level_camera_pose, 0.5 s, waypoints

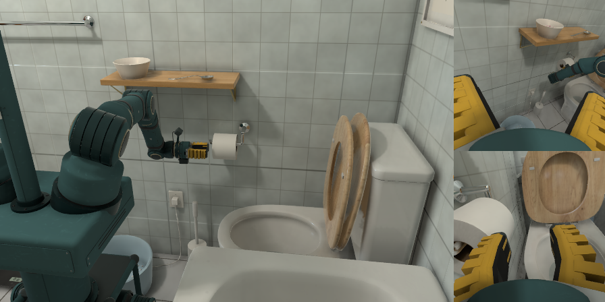R -94 628 1375, 100 2 -4, -4 -3 -100, 46. L -778 242 1154, 64 21 74, 75 0 -66, 87. Camera 1327, 0 42 91, 100 1 0
R477657594600502496496497400046 L306560539564521574575500434087

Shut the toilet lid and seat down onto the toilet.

R492645573599517502506476403083 L306560538564521574575500434087
